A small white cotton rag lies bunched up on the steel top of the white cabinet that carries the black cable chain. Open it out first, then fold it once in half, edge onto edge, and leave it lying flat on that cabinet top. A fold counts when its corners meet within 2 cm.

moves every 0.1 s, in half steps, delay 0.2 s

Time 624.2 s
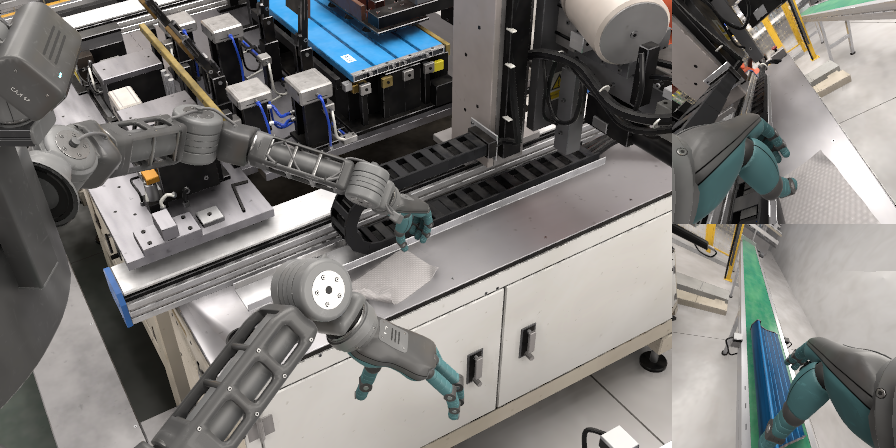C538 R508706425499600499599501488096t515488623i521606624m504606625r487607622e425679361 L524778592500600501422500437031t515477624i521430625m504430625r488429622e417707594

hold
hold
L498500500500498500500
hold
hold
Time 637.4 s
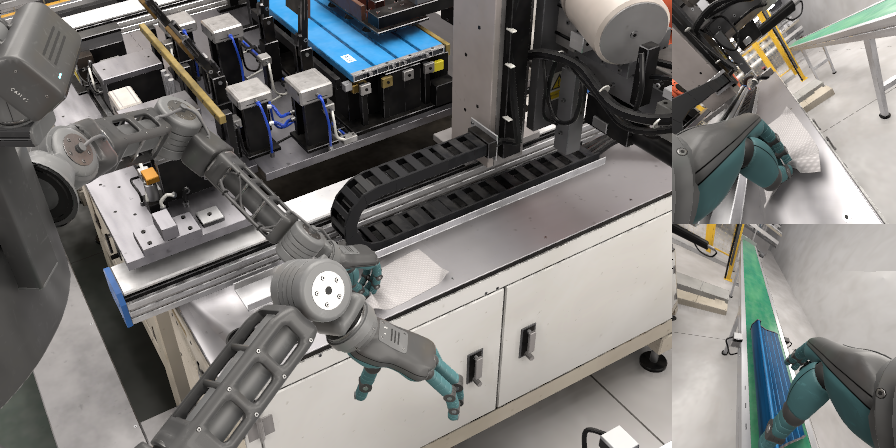C538 R508706425499600499599501488096t515488623i521606624m504606625r487607622e425679361 L497787568513599508415515450000t516458622i520444625m504447624r487449622e404705603

L566466542487500522500
L572484545487500522500t501489496i500510496r500501500
L572500545487500520500i499511496m500504498r500502500
L572522545490498516500i499511496
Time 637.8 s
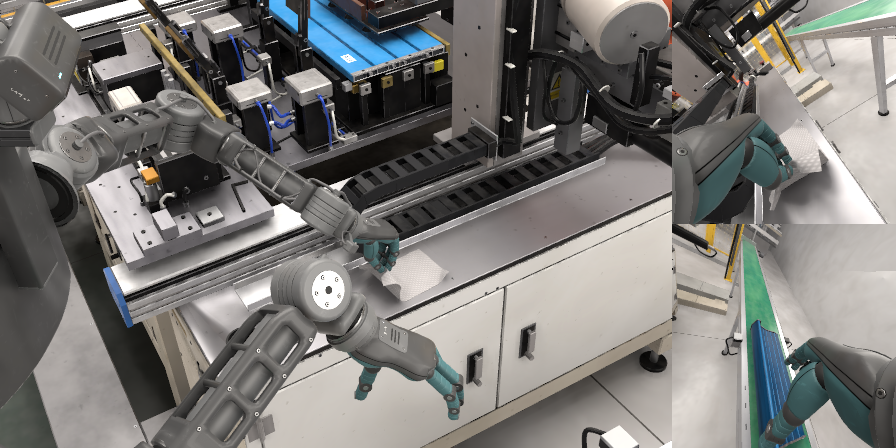C538 R508706425499600499599501488096t515488623i521606624m504606625r487607622e425679361 L508778575500600501414501448000t516459623i521445625m504448625r487450622e410703600

L568536543493500513500e559522450
L559544538495500511500
L550542534496500507500t501488496
L537542527497500505500
